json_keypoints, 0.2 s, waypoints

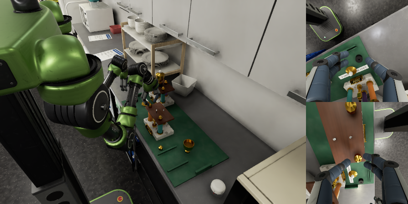R 459 136 1191, 0 1 -100, -100 3 0, 30, tips 0 -24 146, 12 23 146, -12 23 147. L 402 422 1142, 0 0 -100, 55 84 0, 39, tips 0 28 145, 12 -28 147, -12 -28 146. Base. Camera 82 -623 1856, 36 70 -62, 89 -46 -1
{"right": {"points": [459.3, 135.3, 1310.7, 483.8, 135.3, 1190.7, 434.0, 136.9, 1190.9], "thumb": [0.0, -24.0, 145.5], "index": [11.5, 22.6, 146.5], "middle": [-11.5, 23.2, 146.8]}, "left": {"points": [403.0, 422.1, 1262.2, 418.4, 446.4, 1142.1, 386.4, 397.2, 1142.3], "thumb": [0.0, 28.3, 145.1], "index": [11.5, -27.5, 146.5], "middle": [-11.5, -27.5, 146.4]}, "base": [0.0, 0.0, 0.000]}

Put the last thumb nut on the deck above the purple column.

{"right": {"points": [429.5, -4.5, 1314.9, 454.3, -7.0, 1194.9, 404.5, -1.3, 1194.9], "thumb": [0.0, -24.1, 145.5], "index": [11.5, 23.5, 146.3], "middle": [-11.5, 24.2, 146.8]}, "left": {"points": [403.4, 421.0, 1262.9, 418.9, 445.1, 1142.8, 386.9, 396.4, 1143.0], "thumb": [0.0, 28.4, 145.0], "index": [11.5, -27.7, 146.4], "middle": [-11.5, -27.5, 146.1]}, "base": [0.0, -0.5, 0.000]}
